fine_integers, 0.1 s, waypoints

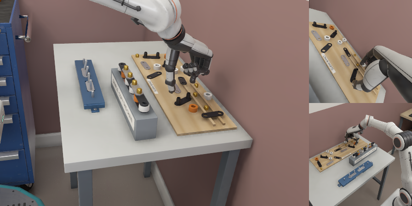R 757 -79 929, 5 2 -100, 90 43 6, 46, tips 21 20 176, 21 113 178, 9 62 105, -14 57 94, -31 56 84. Base. Camera 373 -928 1392, 28 81 -51, 96 -28 8
75749,-7942,92945,16557,26296,770,4642,2124,1985,17645,2112,11340,17812,916,6174,10523,-1392,5741,9352,-3068,5559,8420,0,0,0

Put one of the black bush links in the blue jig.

76568,-8226,91535,16053,26639,1040,4693,2128,1984,17646,2109,11378,17811,917,6174,10534,-1394,5746,9352,-3057,5555,8458,22,7,0
